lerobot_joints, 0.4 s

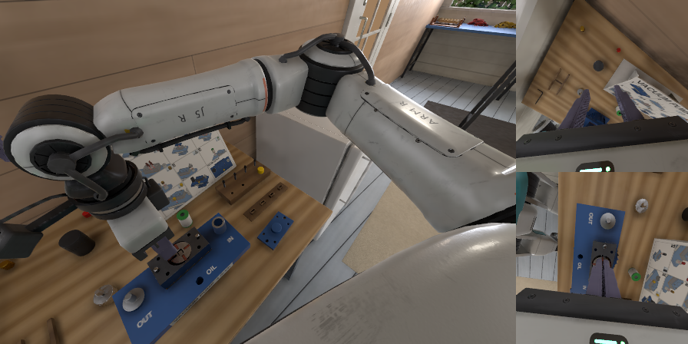R joints 99 3 -90 99 -81 89 -15, 345 64 951, 0 0 -100, 93 36 0, 3. L joints 116 38 -99 70 -73 103 -83, 540 282 1088, 0 0 -100, 91 -41 0, 54. Torso joints 340. Base. Camera 143 -34 1311, 63 -29 -72, -42 -91 0
{"right_j1.pos": 99.0, "right_j2.pos": 2.7, "right_j3.pos": -90.2, "right_j4.pos": 99.0, "right_j5.pos": -81.2, "right_j6.pos": 89.0, "right_j7.pos": -15.2, "right_grip.pos": 2, "left_j1.pos": 115.6, "left_j2.pos": 38.3, "left_j3.pos": -99.4, "left_j4.pos": 69.5, "left_j5.pos": -73.4, "left_j6.pos": 103.2, "left_j7.pos": -82.9, "left_grip.pos": 43, "t1.pos": 340.5, "forward.pos": 0.0, "left.pos": 0.0, "turn_left.pos": 0.0}

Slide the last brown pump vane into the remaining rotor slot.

{"right_j1.pos": 98.7, "right_j2.pos": 2.9, "right_j3.pos": -90.4, "right_j4.pos": 99.1, "right_j5.pos": -81.4, "right_j6.pos": 88.8, "right_j7.pos": -15.3, "right_grip.pos": 0, "left_j1.pos": 115.6, "left_j2.pos": 38.3, "left_j3.pos": -99.4, "left_j4.pos": 69.5, "left_j5.pos": -73.4, "left_j6.pos": 103.1, "left_j7.pos": -82.9, "left_grip.pos": 43, "t1.pos": 340.5, "forward.pos": -0.2, "left.pos": 0.0, "turn_left.pos": 0.0}
